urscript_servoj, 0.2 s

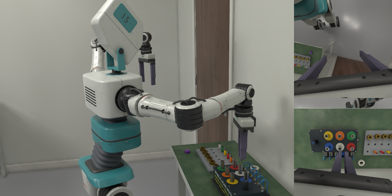R joints 105 84 -100 100 -88 94 -134, 394 -484 141, 1 0 -100, 50 87 1, 10. L joints -21 132 50 108 133 -94 46, 360 255 343, 0 0 -100, 0 100 0, 128. Torso joints 391. Base. Camera -417 -1294 652, 43 87 -23, 89 -45 -5
servoj([1.8277, 1.4723, -1.7416, 1.7486, -1.5279, 1.6438, -2.3426]) # right
rq_move(235) # right
servoj([-0.3747, 2.3095, 0.8659, 1.8896, 2.3289, -1.6455, 0.8066]) # left
rq_move(0) # left
set_torso([0.391])
set_base([0.000, 0.000, 0.0000])

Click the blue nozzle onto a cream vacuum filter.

servoj([1.8259, 1.5633, -1.7180, 1.7219, -1.5538, 1.6765, -2.4578]) # right
rq_move(254) # right
servoj([-0.3750, 2.3098, 0.8656, 1.8894, 2.3281, -1.6453, 0.8063]) # left
